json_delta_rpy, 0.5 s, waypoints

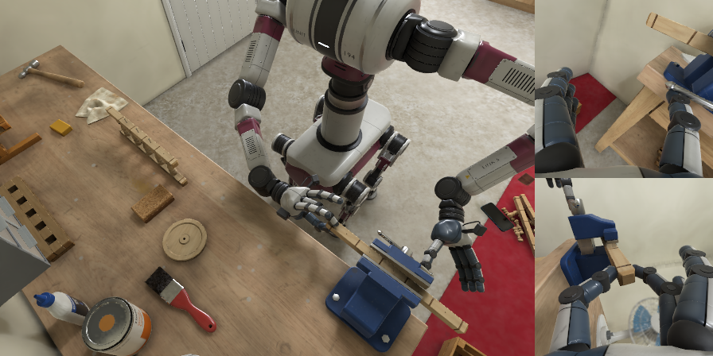R 566 303 919, 1 99 16, 0 -16 99, 14, tips 0 -17 143, 23 78 145, 0 15 146, -23 78 145. L 440 583 797, 87 44 -21, 49 -80 36, 126, tips 0 70 147, 23 -74 147, 0 -75 147, -23 -74 147. Camera 891 442 1629, -38 -41 -83, -67 74 -6

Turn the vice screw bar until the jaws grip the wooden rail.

{"right": {"position": {"x": 0.5, "y": 0.6, "z": -0.2}, "rotation": {"roll": 0.3, "pitch": 0.0, "yaw": 0.0}, "grip": 0.00, "thumb": {"thumb_x": 0.0, "thumb_y": 26.9, "thumb_z": -13.0}, "index": {"index_x": 0.0, "index_y": 0.1, "index_z": -0.1}, "middle": {"middle_x": 0.0, "middle_y": -43.0, "middle_z": -30.0}, "ring": {"ring_x": 0.0, "ring_y": 0.1, "ring_z": -0.1}}, "left": {"position": {"x": 0.8, "y": -22.6, "z": 76.0}, "rotation": {"roll": -0.4, "pitch": -0.5, "yaw": 0.1}, "thumb": {"thumb_x": 0.0, "thumb_y": 3.6, "thumb_z": -1.3}, "index": {"index_x": 0.0, "index_y": 0.1, "index_z": 0.1}, "middle": {"middle_x": 0.0, "middle_y": 0.1, "middle_z": 0.1}, "ring": {"ring_x": 0.0, "ring_y": 0.1, "ring_z": 0.0}}}
